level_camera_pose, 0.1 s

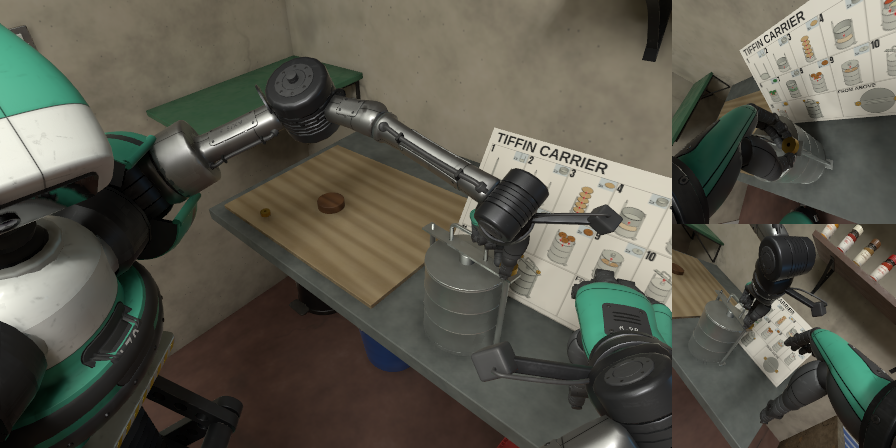R 221 428 320, 14 92 36, 34 -39 86, 96, tips 15 -12 123, 21 106 124, 4 106 125, -13 107 122, -28 104 102. L 206 498 521, 1 100 4, -27 4 -96, 15, tips 14 -33 123, 23 -66 125, 6 -59 124, -10 -43 56, -22 -41 51. Base. Camera 706, -6 60 80, 99 10 0
R555607330514592536534461586096t500500500i500500500m500500500r500500500l500500500 L551625380501600504473504404015t500500500i500500500m500500500r500500500l500500500 B500500500

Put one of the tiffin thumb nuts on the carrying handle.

L552625381502600504457504410000t504474490i498524492m500505499
